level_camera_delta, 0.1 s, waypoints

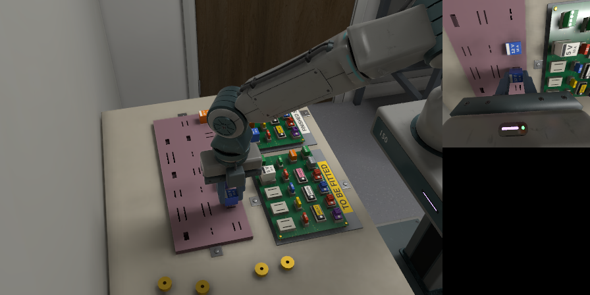R 17 696 549, 0 100 -1, 98 0 22, 27. Base. Camera 730, 0 71 70, 100 0 0

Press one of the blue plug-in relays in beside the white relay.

R512476504500499500473 B500500500
